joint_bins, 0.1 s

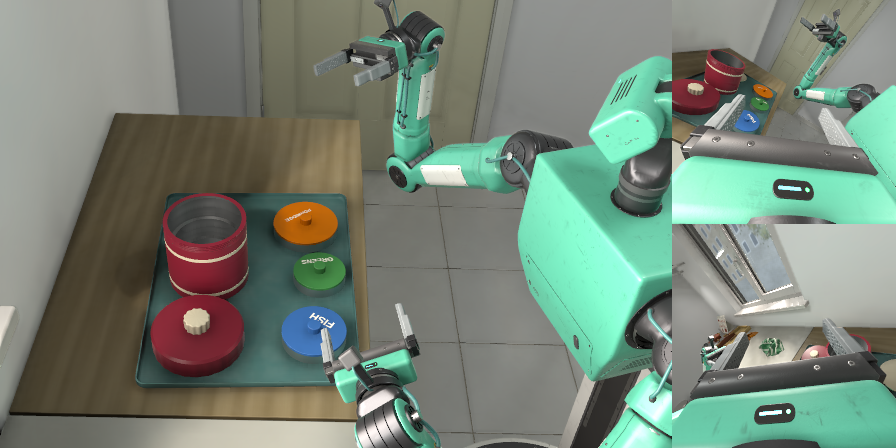R joints 22 50 51 134 -92 85 24, 403 -438 1378, 92 39 -7, 35 -89 -29, 110. L joints 40 17 -18 110 -73 78 -18, 507 27 1219, -17 -98 -8, -93 13 34, 110. Torso joints 687. Base. Camera 841 822 2169, -25 -71 -66, -95 30 4

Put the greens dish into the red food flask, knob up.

128 128 129 129 129 129 129 255 128 128 128 129 128 128 129 255 128 129 128 128
